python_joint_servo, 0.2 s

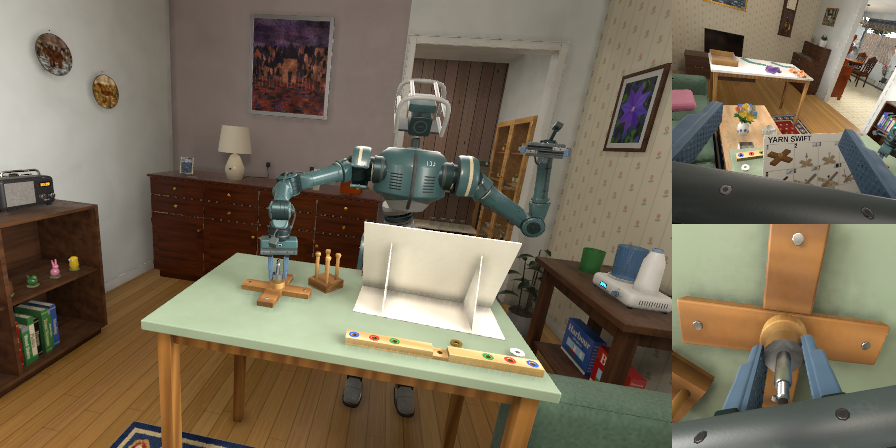R joints 64 55 -70 71 -103 84 -5, 520 -415 838, -1 1 -100, 33 -94 -1, 33. L joints 8 56 72 131 -74 86 5, 296 383 1288, 90 -44 -7, -44 -90 0, 110. Torso joints 385. Base. Camera 1486 -140 1264, -97 -10 -24, -13 99 9
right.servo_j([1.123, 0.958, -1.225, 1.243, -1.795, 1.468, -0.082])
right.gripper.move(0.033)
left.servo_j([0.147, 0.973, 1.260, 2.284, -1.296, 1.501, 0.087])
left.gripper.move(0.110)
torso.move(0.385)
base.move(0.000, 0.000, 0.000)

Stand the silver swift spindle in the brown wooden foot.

right.servo_j([1.118, 0.955, -1.227, 1.239, -1.797, 1.461, -0.083])
right.gripper.move(0.000)
